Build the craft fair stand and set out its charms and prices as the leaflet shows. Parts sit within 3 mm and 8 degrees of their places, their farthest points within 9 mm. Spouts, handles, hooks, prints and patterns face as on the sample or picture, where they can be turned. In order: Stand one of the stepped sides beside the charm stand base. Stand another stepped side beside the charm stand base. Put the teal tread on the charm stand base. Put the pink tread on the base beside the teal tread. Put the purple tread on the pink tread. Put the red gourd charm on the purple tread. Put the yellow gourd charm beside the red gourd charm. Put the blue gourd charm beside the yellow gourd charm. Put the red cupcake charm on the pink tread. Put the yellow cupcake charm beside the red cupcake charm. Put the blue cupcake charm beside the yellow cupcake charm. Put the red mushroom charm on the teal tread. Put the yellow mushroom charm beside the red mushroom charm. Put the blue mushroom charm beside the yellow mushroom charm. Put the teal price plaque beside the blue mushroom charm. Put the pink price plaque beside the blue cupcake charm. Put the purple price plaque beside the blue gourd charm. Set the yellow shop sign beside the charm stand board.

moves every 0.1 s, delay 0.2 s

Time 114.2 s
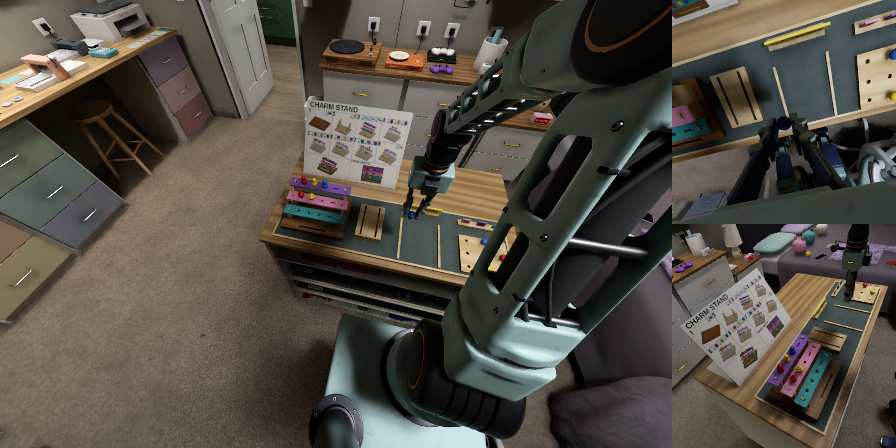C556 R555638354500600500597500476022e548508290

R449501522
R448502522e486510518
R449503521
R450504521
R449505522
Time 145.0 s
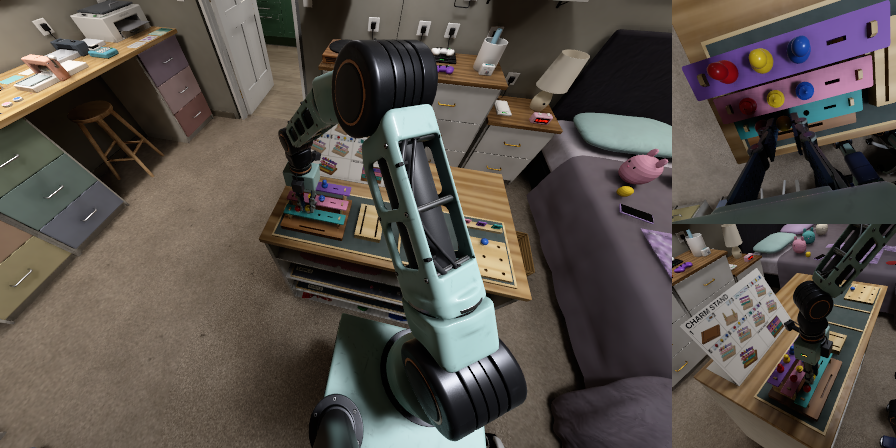C556 R474659375500600502597500476024e511533317

hold
hold
R500507499
hold
hold
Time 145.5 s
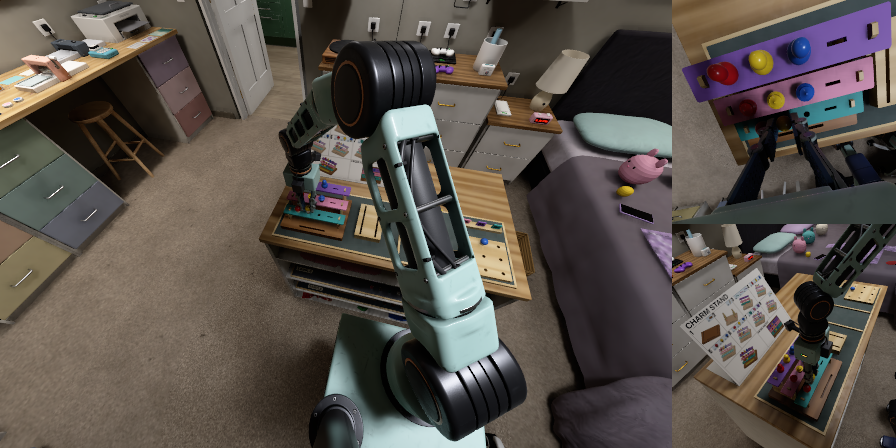C556 R474659375500600502597500476024e511533317

R500505498
R500503498
R500501498
R499499498
hold
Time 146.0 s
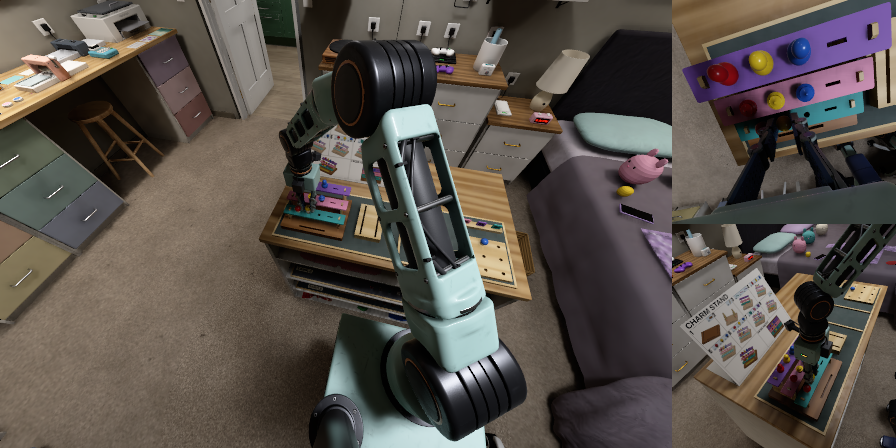C556 R474659375500600503597501476024e511533317

hold
hold
R501496501500500499500
R501491500501500498500
R500486500502499494500
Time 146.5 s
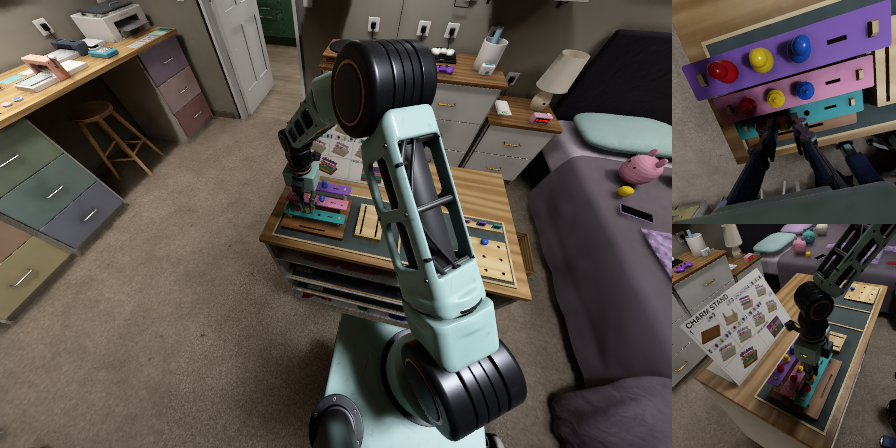C556 R474658375501600502597500476024e511532316

R499485499502499490500
R498490499502500491500
R498498500501500493500
R499508500501500492500
R498515500502500491500
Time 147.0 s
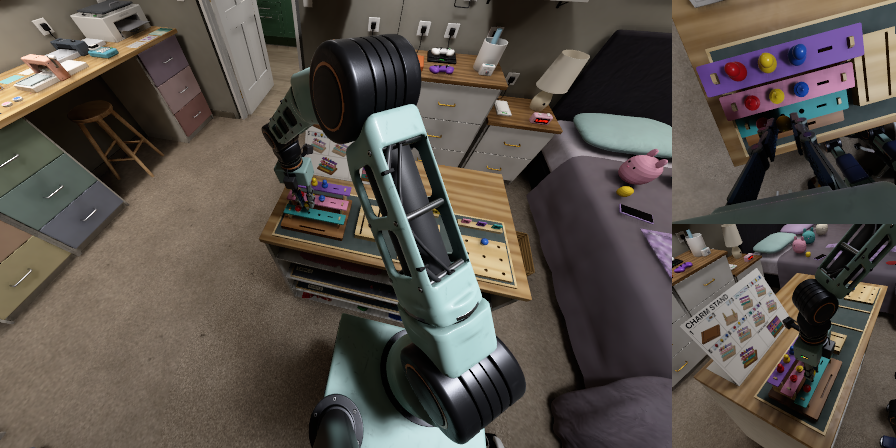C556 R474652375514599505596487477024e504531312

R499514499502499494500
R500509500
hold
hold
hold
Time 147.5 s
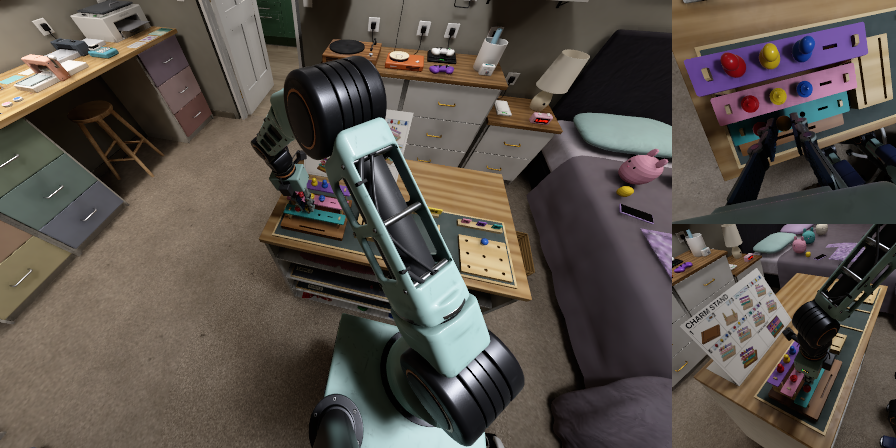C556 R473658375522597507595480477024e498536313

R500502499
R500504499501500501500
R500505500
R500505500
R500506500
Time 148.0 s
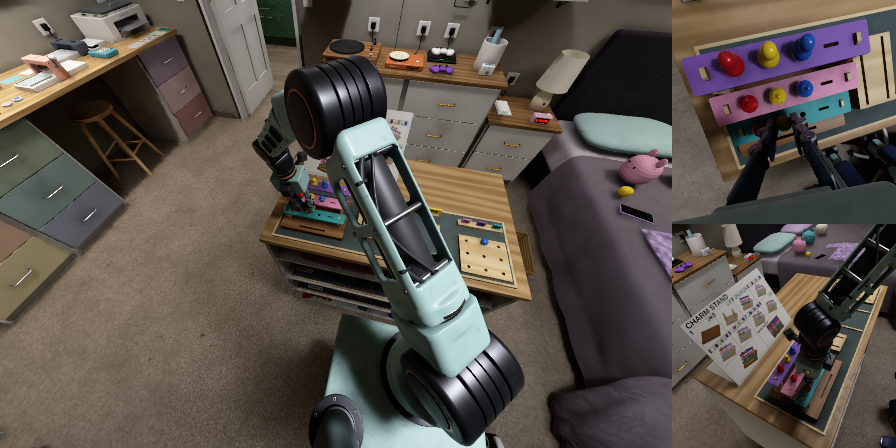C556 R473659375522597508595481477024e498536313

R500507500500500501500
hold
hold
R500505500
R500503500
R500501500
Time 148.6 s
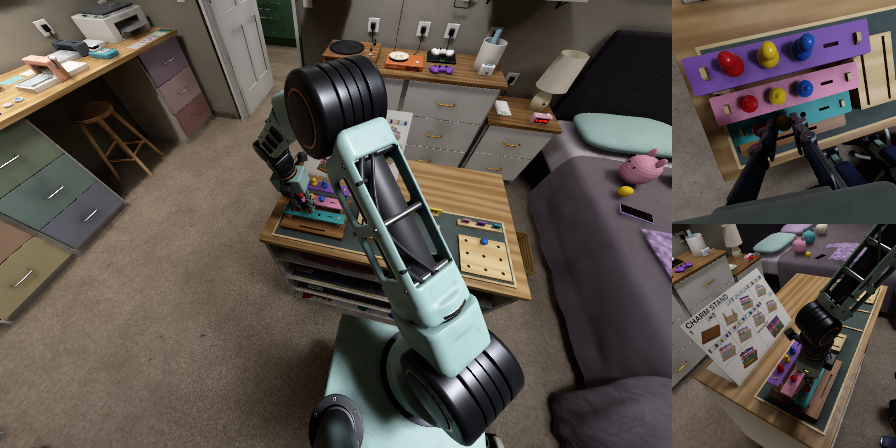C556 R473659375521597509595481477024e498536313

R500500500
R500499500
hold
hold
hold
R501501500
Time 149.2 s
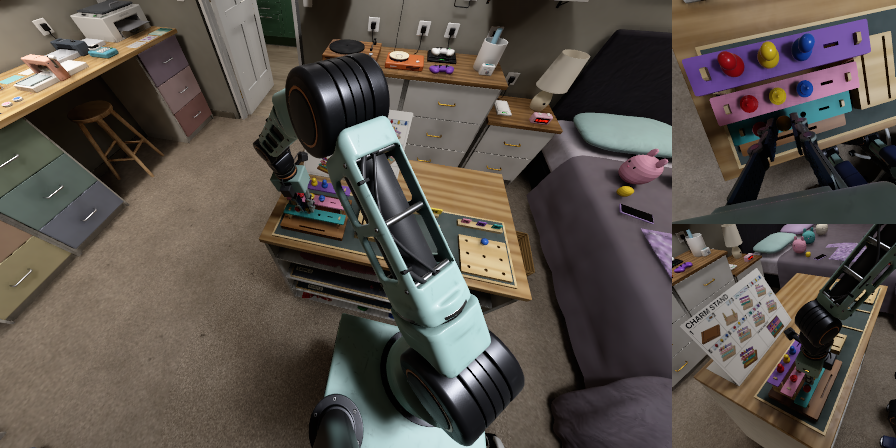C556 R473658374521597508596482477024e499535312

R502501500501500501500
R502503501
R501505501
R501506500
R501507500
hold
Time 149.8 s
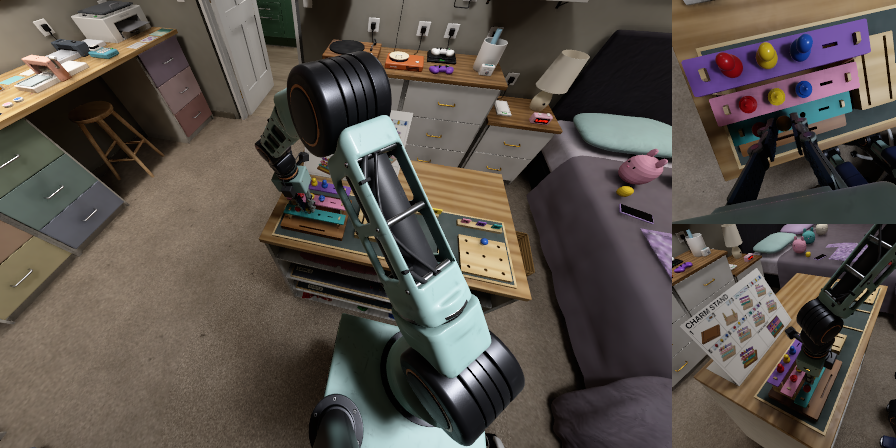C556 R474659375520598509596483477024e499535313

hold
R501505500
R501503500
R501501500
R501500500
R501499500
hold
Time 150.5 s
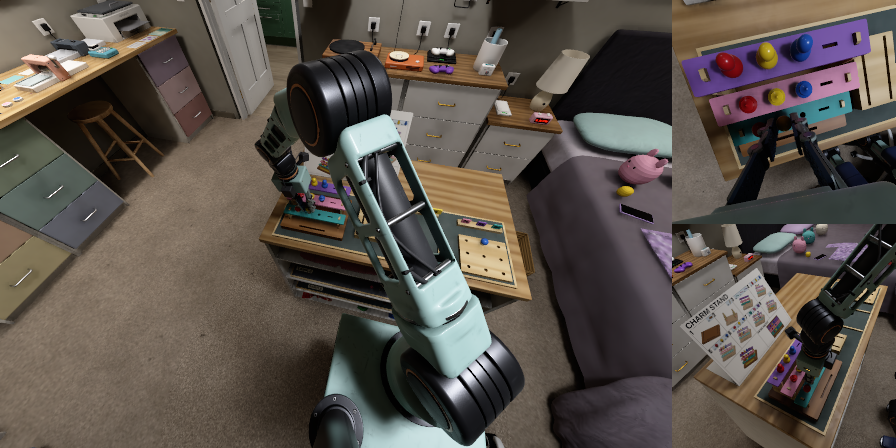C556 R474659374520598509596483477024e499534312

hold
hold
R500501501500500501500
R500502501501500502500
R500503500
R499505500
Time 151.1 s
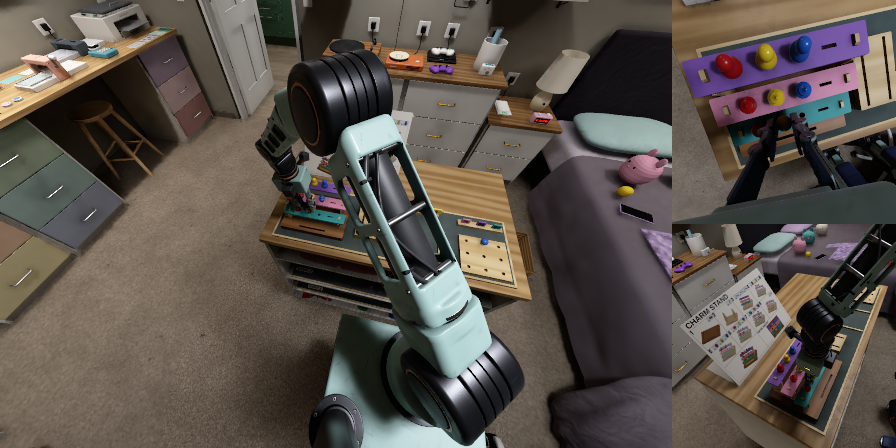C556 R474659375519598509596484477024e500534312

R499506500
R499507500
hold
hold
R500505500
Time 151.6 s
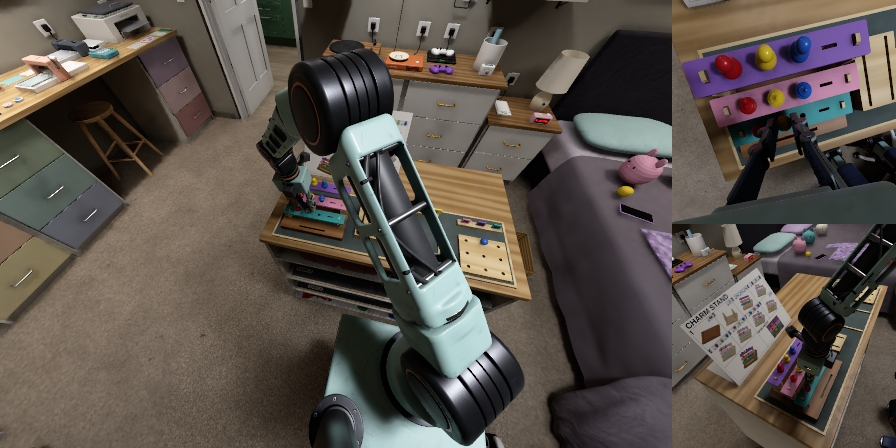C556 R474659375519598510596484476024e499534312

R500503500
R500501500
R500500500
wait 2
R499498500501500501500
R499497500503500502500
R500498498507500504500
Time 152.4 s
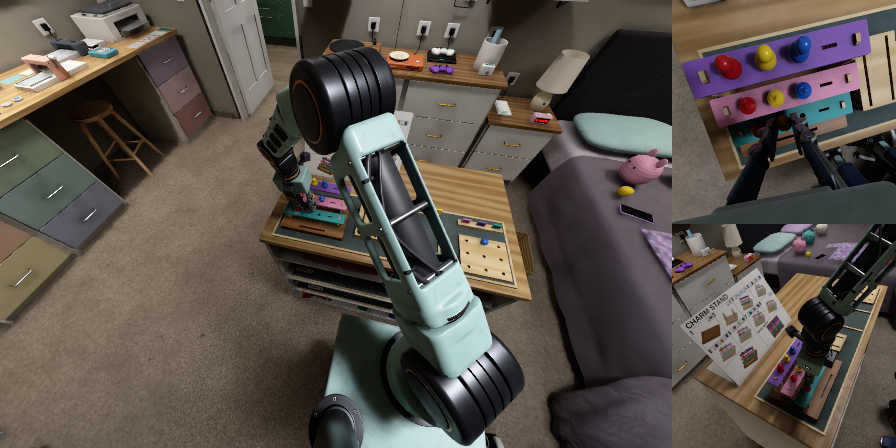C556 R474658375518598511596485476024e500533311

R500499497510499506500
R500499497510499506500
R500500498508500505500
R500501499505500503500
hold
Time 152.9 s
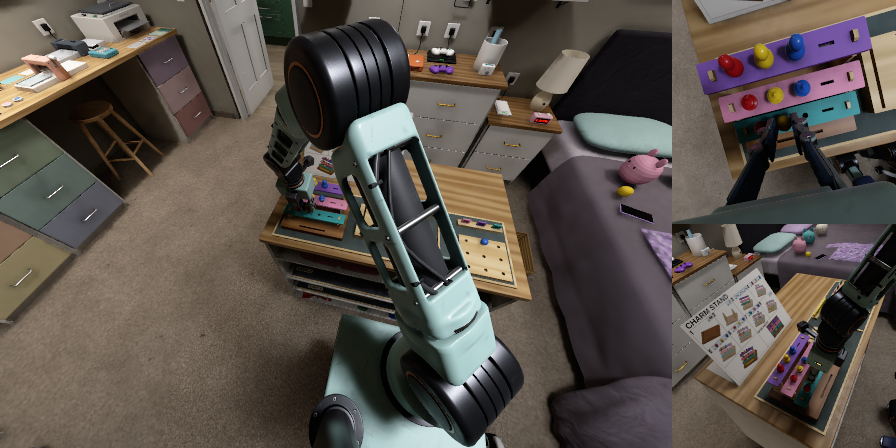C556 R474658374509596525597497476024e500527306

R500500500
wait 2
R500501500
R500502501
R500503501
R500503500
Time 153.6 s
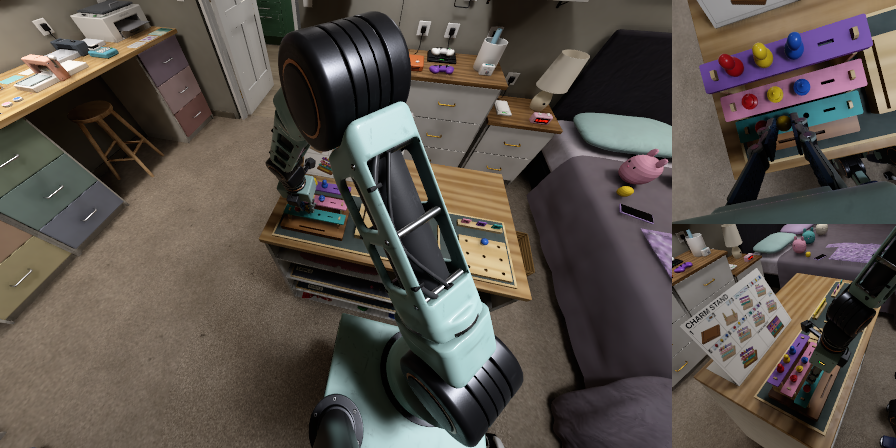C556 R474658373507596527597499476024e500526304

R500503500
R500503500
hold
hold
hold
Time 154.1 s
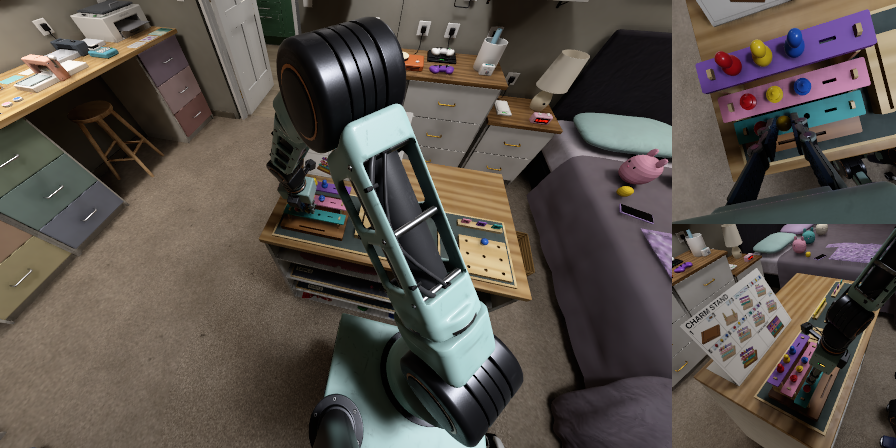C556 R474660374507596527597499476024e499527304

R500502500
R500504500
R500504500
R500503500
hold
hold
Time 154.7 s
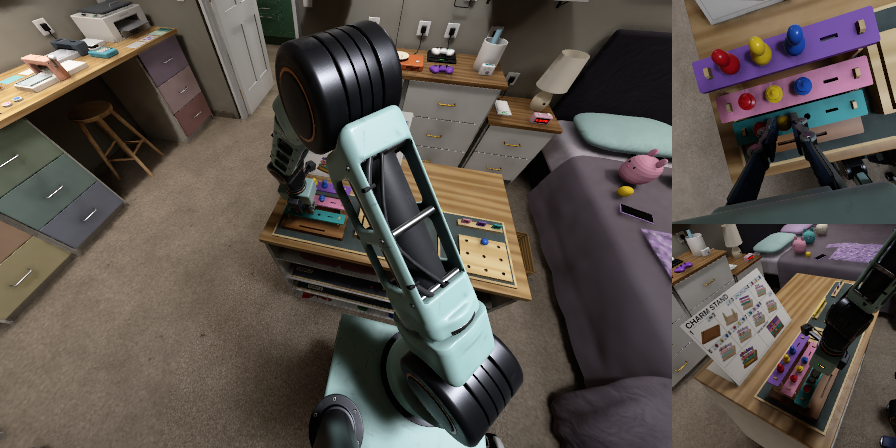C556 R474661374507596528597499476024e499528305

R500502500500500500510
R500502500500500500505
hold
R500500500
hold
hold
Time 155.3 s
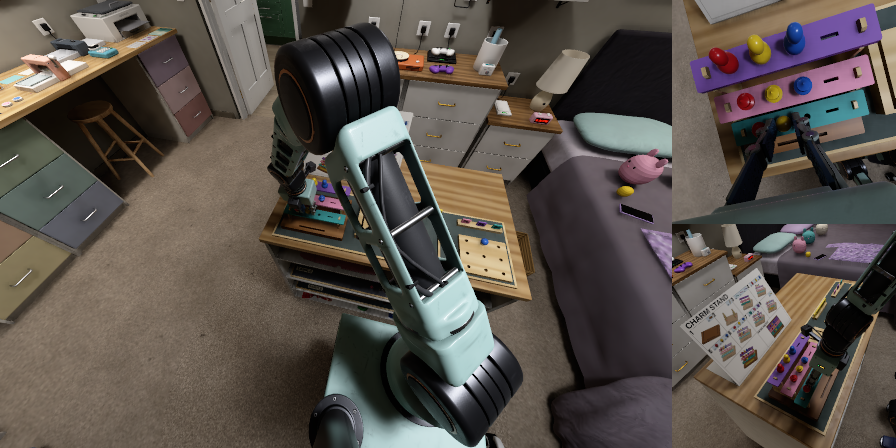C556 R474662374507596528597499476029e498528305

hold
R500493500
R500486500
R501477500e512488494
R505470499500500499511e517484492
R518470497e521480489
R532474495499500500500e526479487
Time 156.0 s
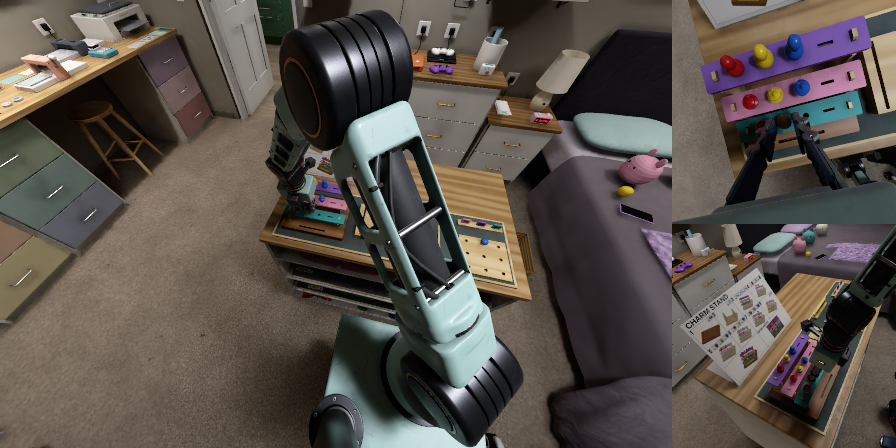C556 R474656374507596528597499476029e501524303

R544482493498500501500
R551488492497500501500
R554493491497500500500
R554496491497500500500
R554498491496500501500
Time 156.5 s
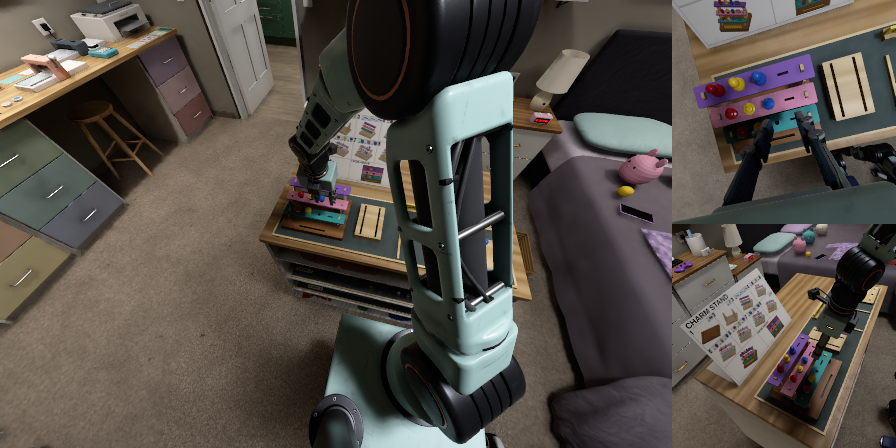C556 R496643370507597525597499476040e520512296

R555499492496501501500
R555501492496501500500
R554502491497500500500
R554503491497500500500
R555504491496500501500
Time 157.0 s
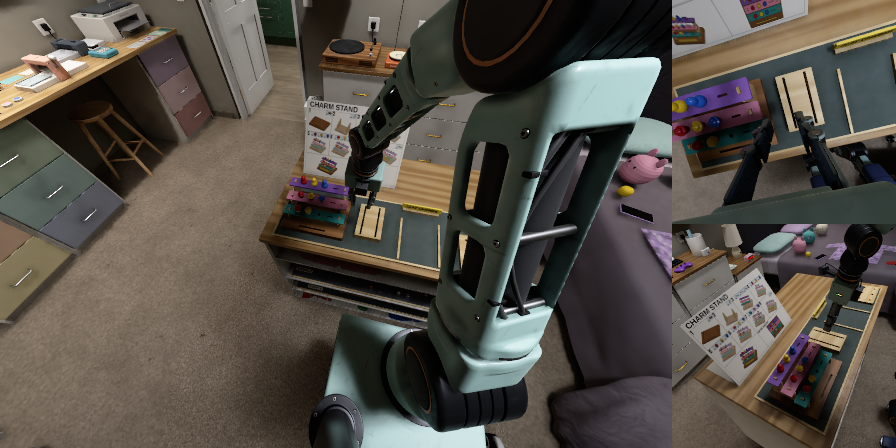C556 R523642365505598519597500476040e533509293

R555505491496500501500
R555506491496500500500
R554506491496500500500
R554507491497500500500
R554507491497500500500
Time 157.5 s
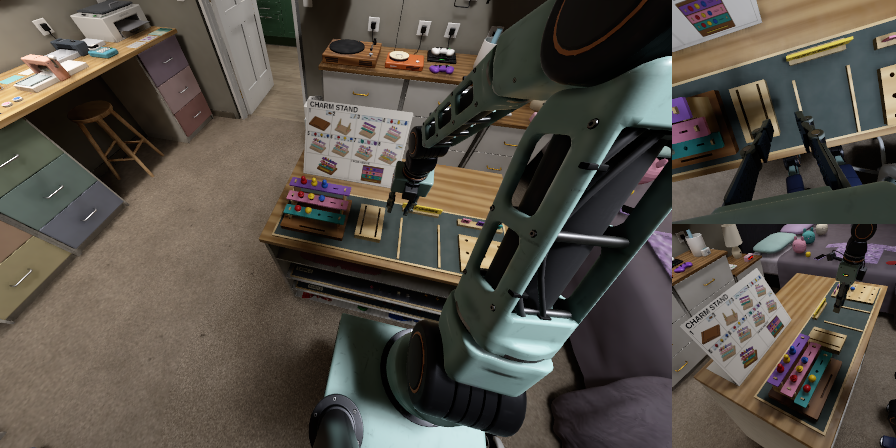C556 R556645360503599512597500476040e551510293

R553508491497500500500
R553509491496500500500
R554510491496500501500
R554511491497501501500
R553512491497501500500
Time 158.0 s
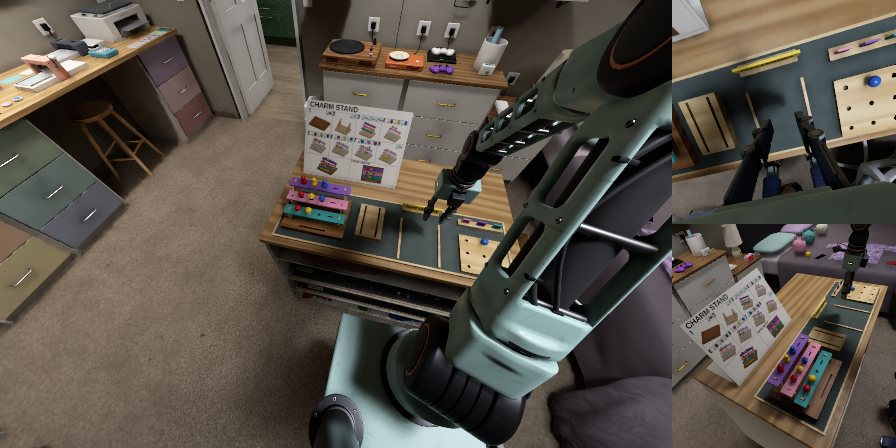C556 R582649355501600507597500476040e563513294

R553513491497500500500
R553514491497500500500
R552517491
R547518492499500499500e530522501
R539520493
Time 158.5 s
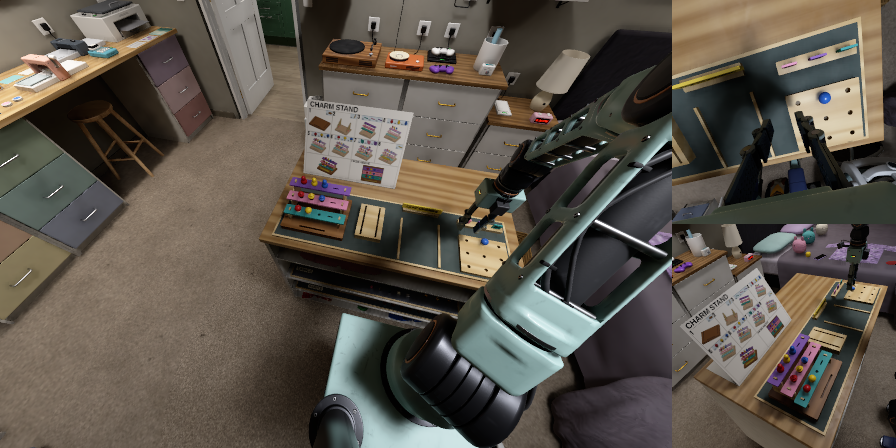C556 R614656350499600500597501476040e583525297

R529521496
R515520498
R505518500
R501514500
R500510500
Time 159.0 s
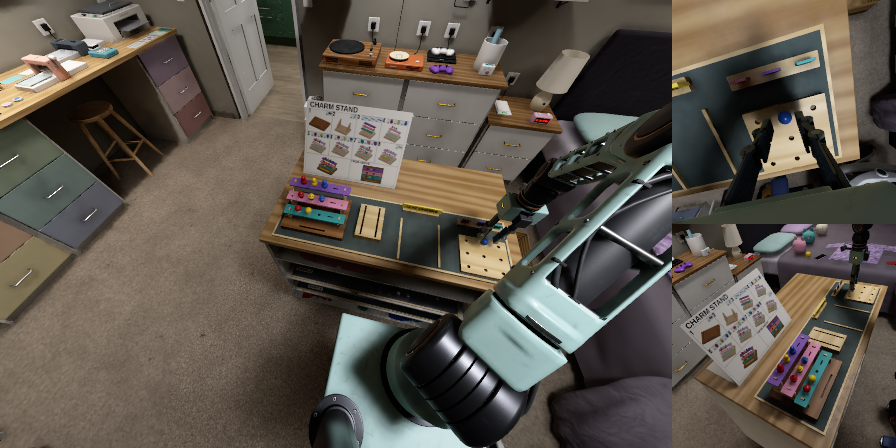C556 R630668347499600499597501476040e593536299

R499505500500500500500
hold
hold
R500500500
R500500500500500500460
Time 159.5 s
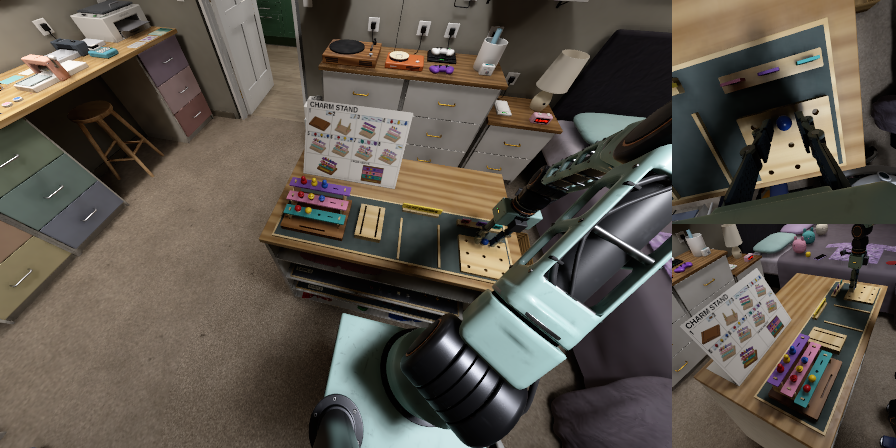C556 R630671347499600499597501476040e594537300

hold
hold
hold
hold
hold
R500499500
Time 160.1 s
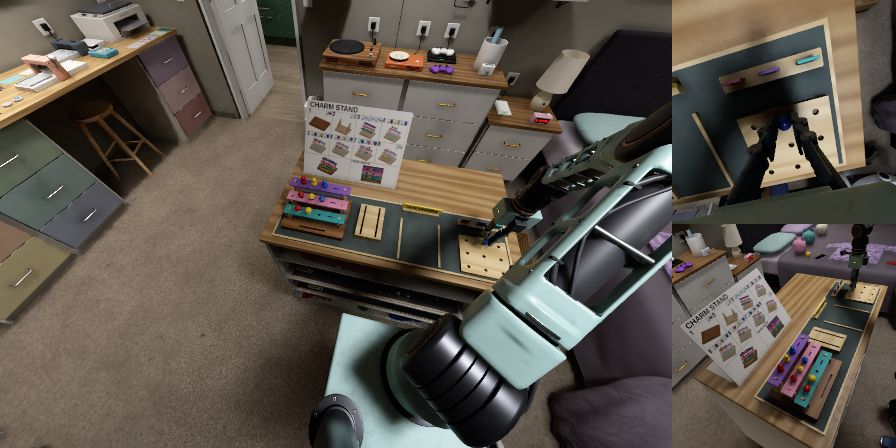C556 R630671347499600499597501476024e594537300

R500494500
R499487500
R494475501
R487466502
R473464504
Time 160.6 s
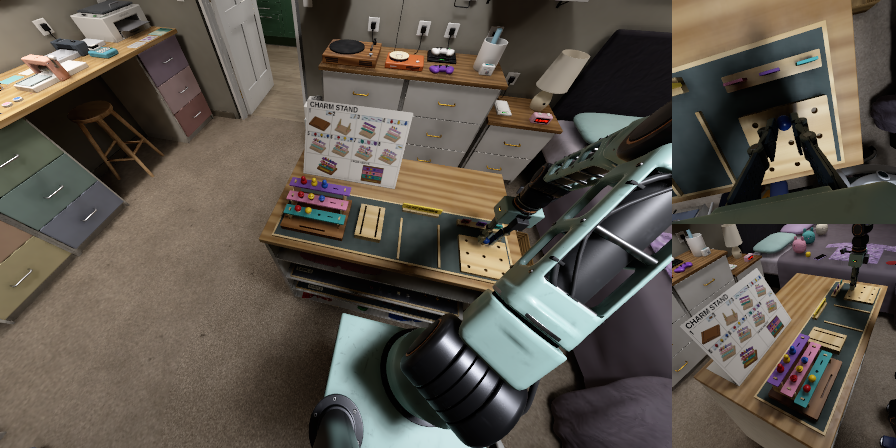C556 R630667347499600499597500476024e591533298

R461468507
R453475508
R450481509
R448486509
R447489509
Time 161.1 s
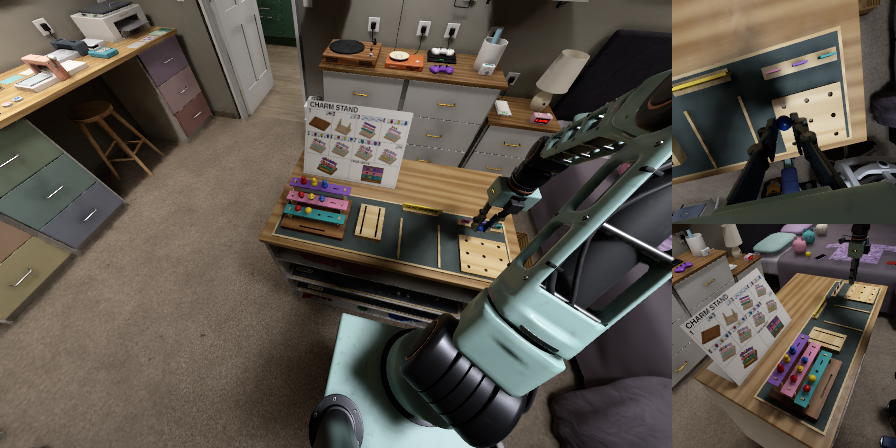C556 R611650350500600500597500476024e576519295

R446491509
R446493509
R446495509
R447497509
R446498509
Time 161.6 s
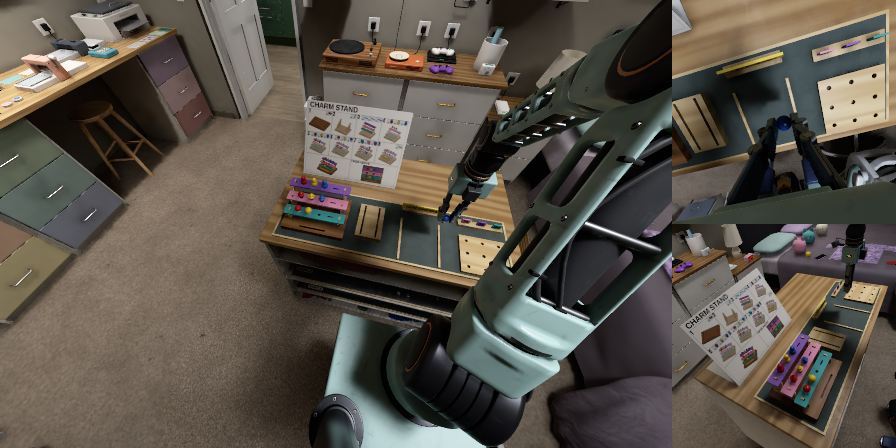C556 R582645355500600499597500476024e561513295

R447499509
R446500510
R446501509
R445502509
R446503509
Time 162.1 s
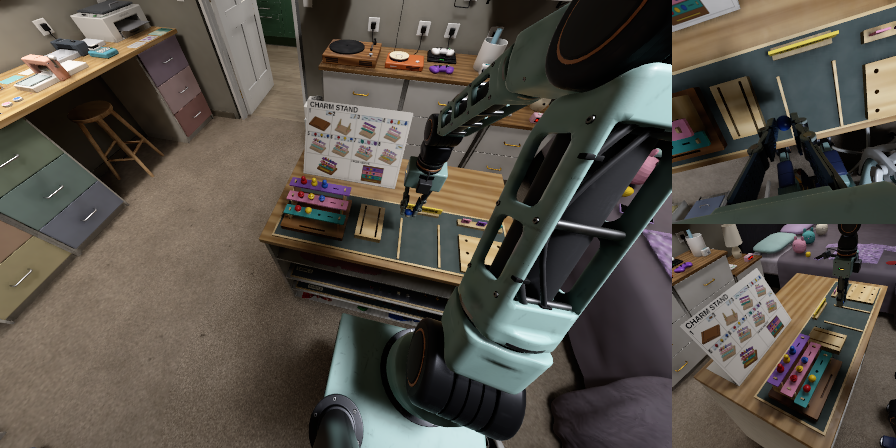C556 R552644360500600499597499476024e549512298

R446504509
R446504509
R447505509501500500500
R447506509
R446507509e479512514
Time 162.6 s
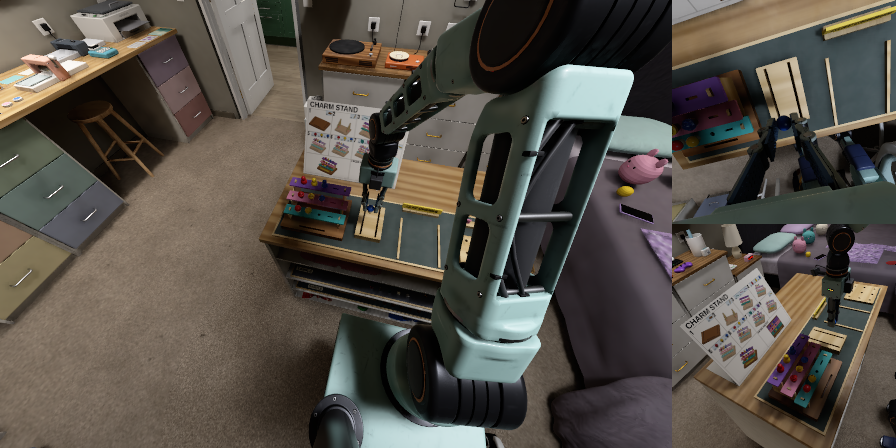C556 R522646365501600499597499476024e536516305

R447508509
R450510509
R454512508
R462513506
R473513504
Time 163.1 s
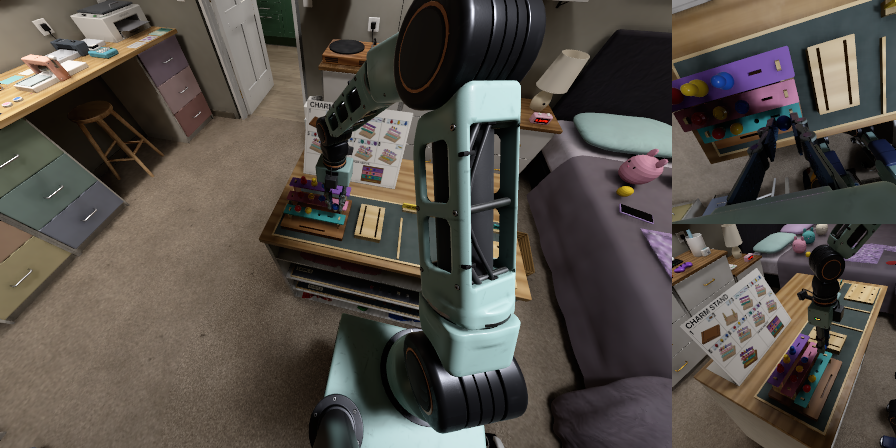C556 R496650370501600499597498476024e525522311

R487511502
R496509501
R500505500
hold
R500500500
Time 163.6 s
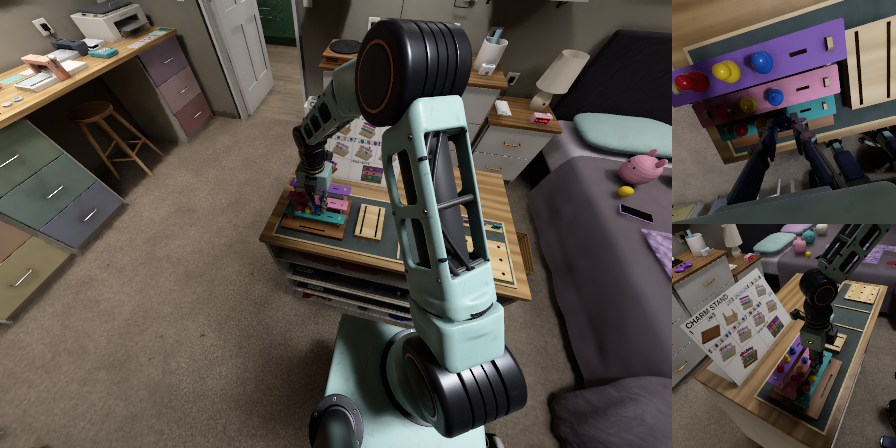C556 R484657372501600500597499476024e518529315

hold
hold
R500502500
R500503500
R500504500
R501505500
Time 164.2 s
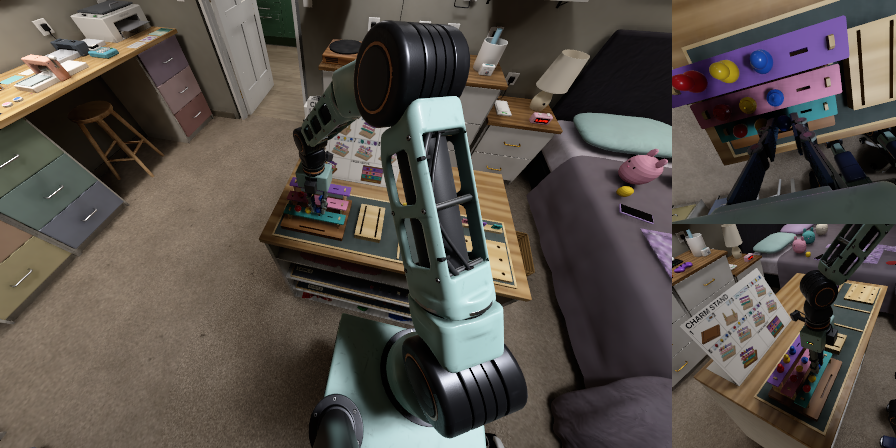C556 R484658372501600500597499476024e518529316

R501507500
R500509500
R500506500
hold
hold
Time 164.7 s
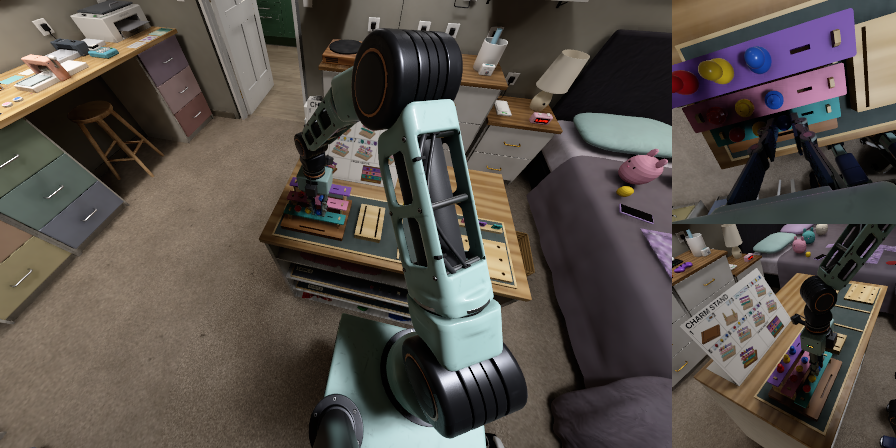C556 R484661372501600500597499476024e517531317

R500501500500500500510
R500501500500500500505
hold
hold
hold
hold
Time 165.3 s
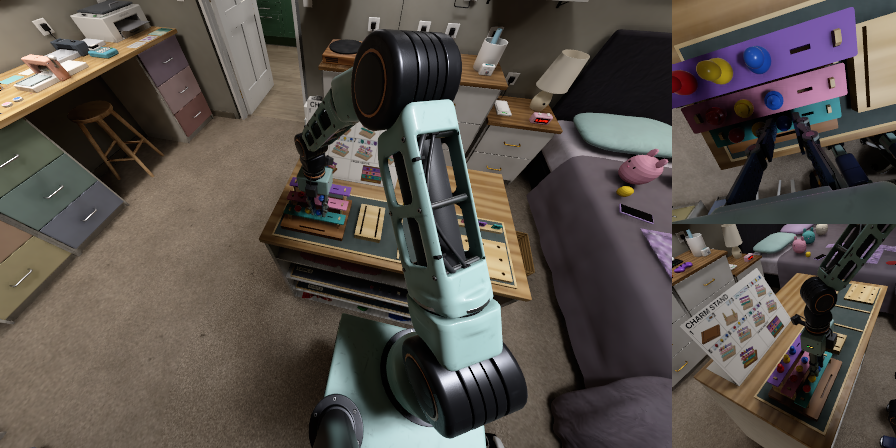C556 R484661372501600500597499476029e517531317

R500494500
R500487500
R501477500
R504471500500500500493
R516471499500501500500
R529475498499503500500
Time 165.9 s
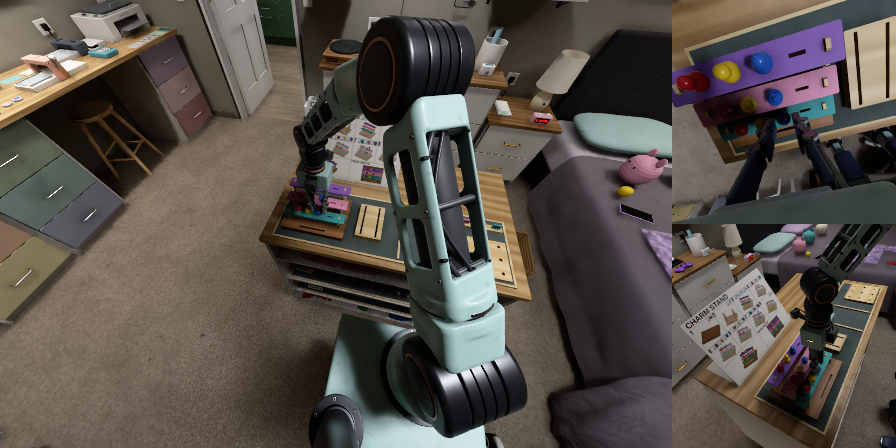C556 R485652372501600500597499476026e519526313

R542481499499506500500
R549488498500509500500
R553493497500512500500
R554495497499515500500
R553497498499517500500
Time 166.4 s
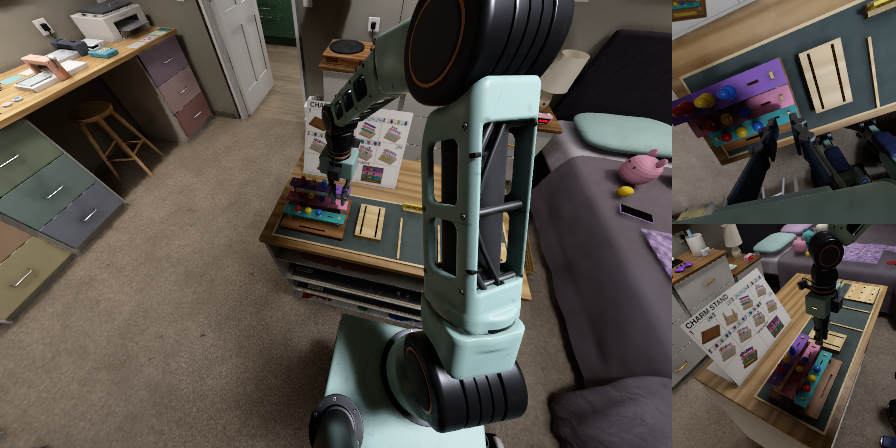C556 R507643371500600500593500463022e530517306

R554499498500517500500
R554501497500517499500
R554502497500518499500
R554503498500518500500
R554503497500517500500
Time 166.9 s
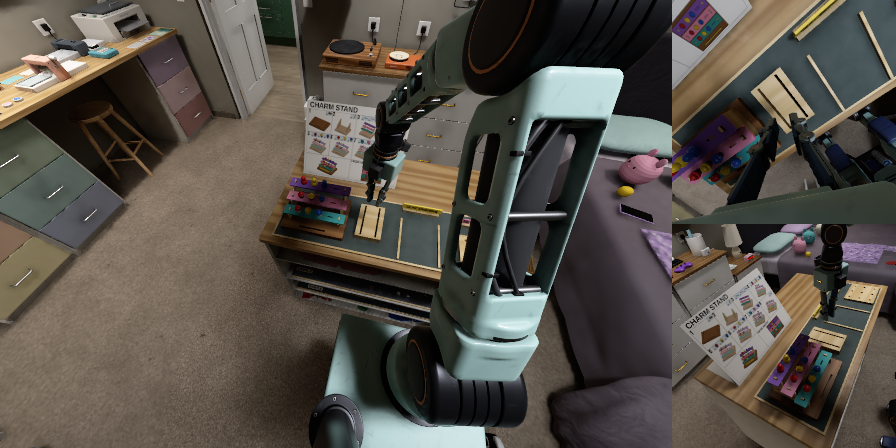C556 R537642369500600500576500434022e540515303

R553504497499517499500
R553505497499518499500
R554506498500518500500
R554506498501517500500
R553507497500517499500e523509504
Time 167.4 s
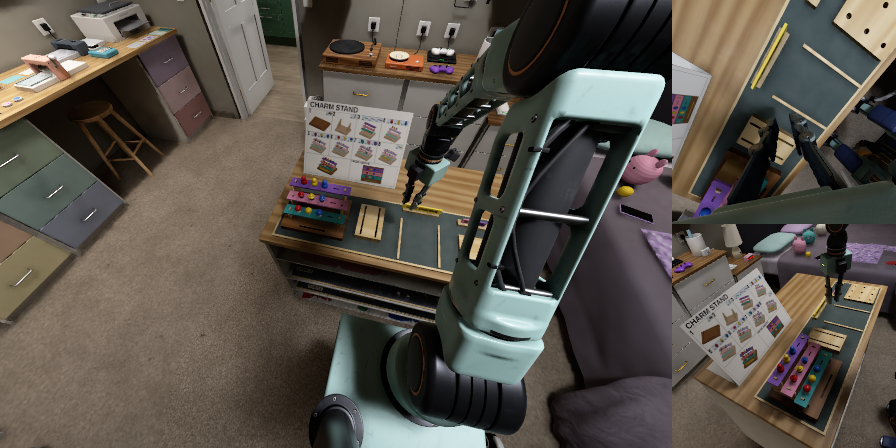C556 R564644368500600499552499415022e548516304

R553507498500518499500e523510505
R553508497500517500500
R553509497500517500500
R553510497500517499500
R553510498501517499500
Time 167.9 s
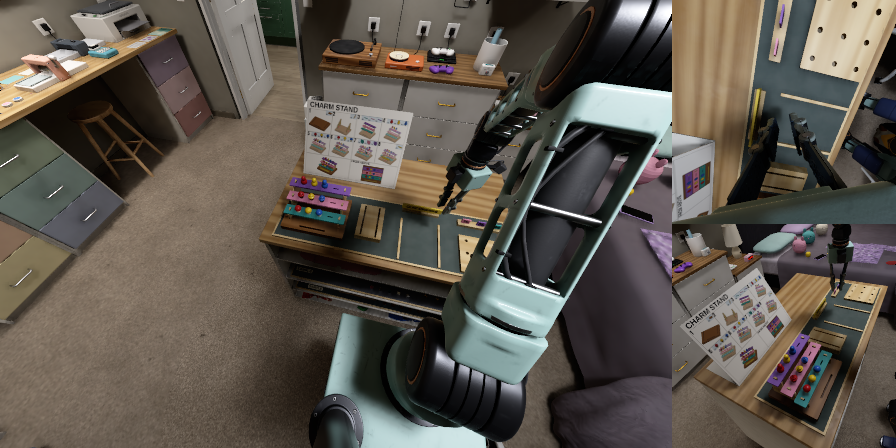C556 R593648366499600499522499402022e561521307

R552510498501517500500
R553511497500517500500
R552514497500514499500
R551515497500511499500
R550516497501509499500
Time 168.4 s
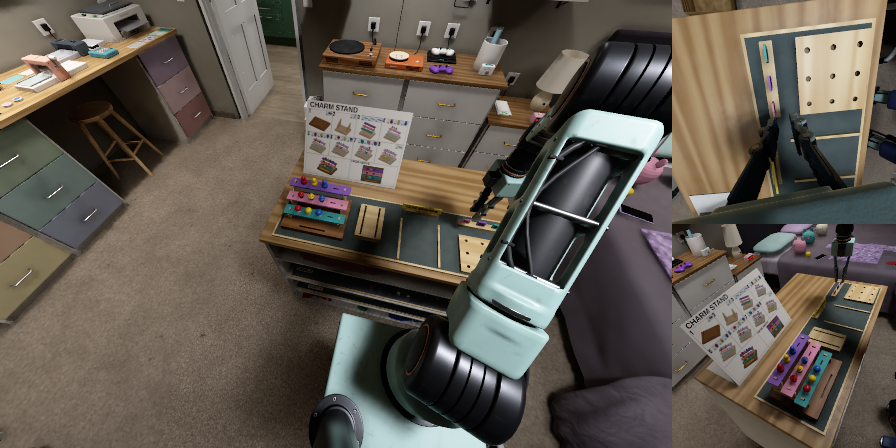C556 R622654365499600499489499401022e574532311

R546518498501507499500
R537520498
R527521499500501499500
R514519500
R504517500
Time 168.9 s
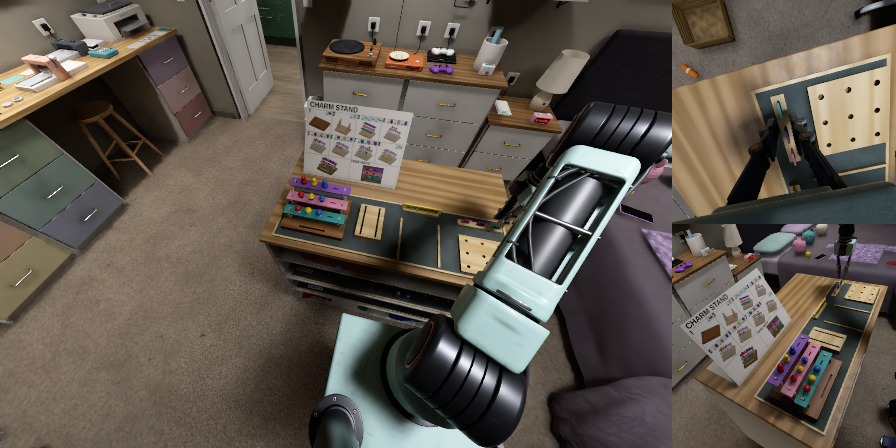C556 R646665363499600499477499403022e589548314

R500513501
R500510501
hold
R499501500
hold
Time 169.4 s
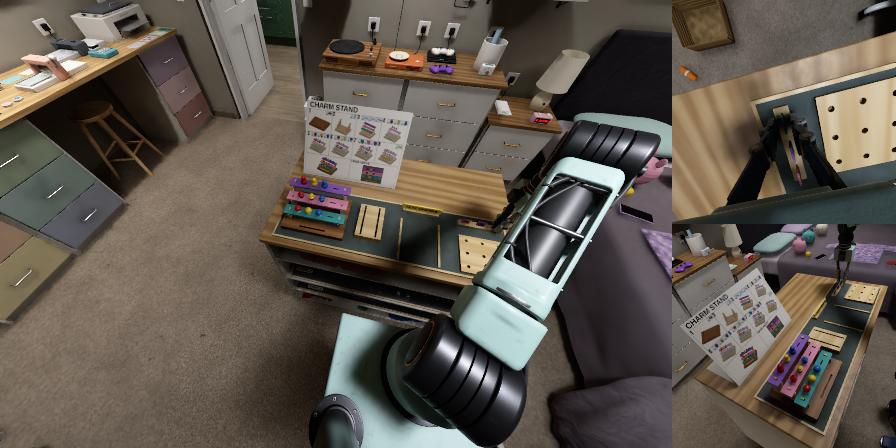C556 R649672363500600499476499403022e592556315

hold
R500500500500500500478
hold
hold
hold
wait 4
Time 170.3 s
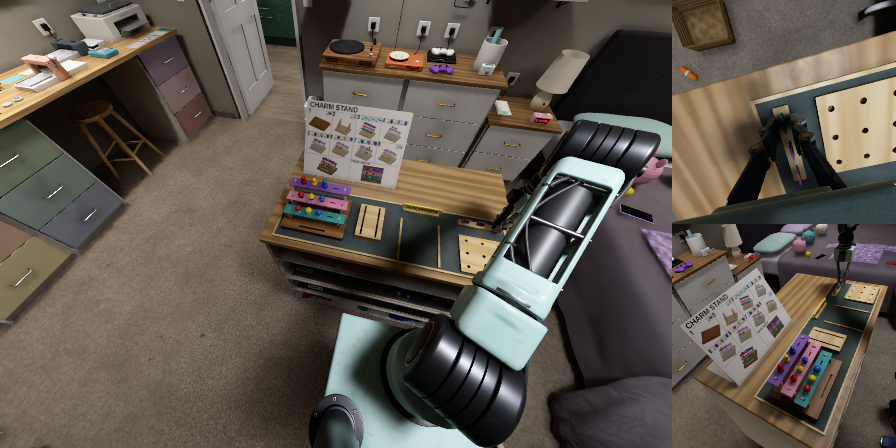C556 R648672363500600499476499403018e592555315

hold
hold
hold
hold
R500494500
R499487500
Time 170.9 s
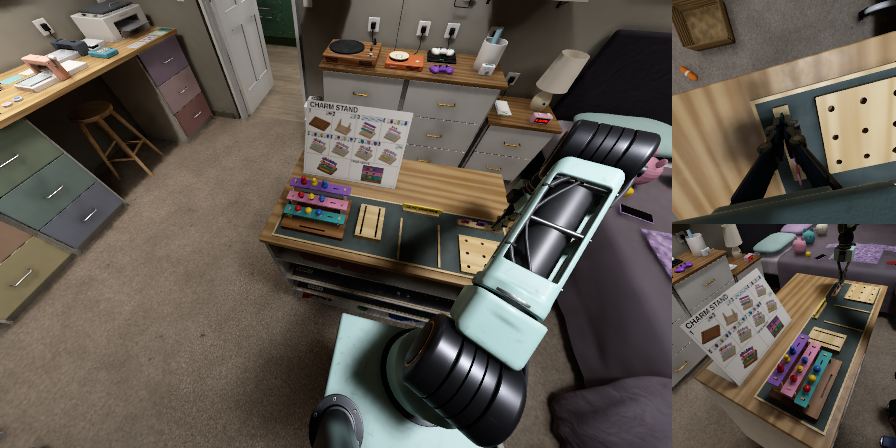C556 R648672363500600499476499403003e592555315

R495476500
R488468500
R475465501
R462468501
R454474502
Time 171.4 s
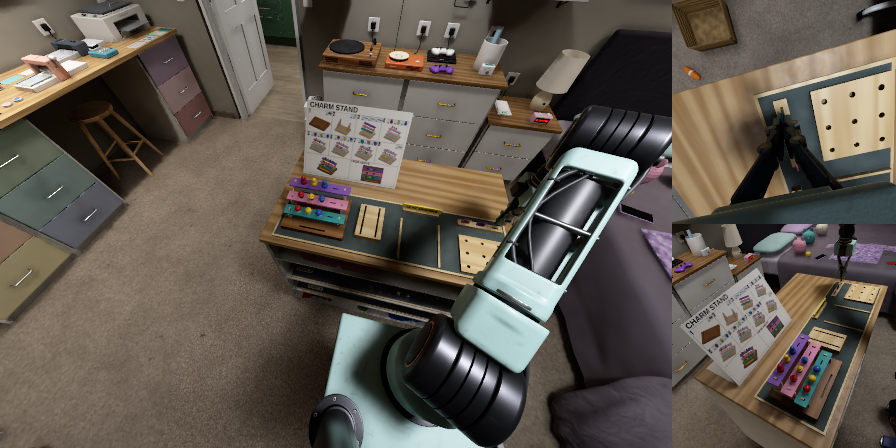C556 R646663363500600500476500403003e588548313

R451480502
R450485502
R449488502
R448491502
R447493502
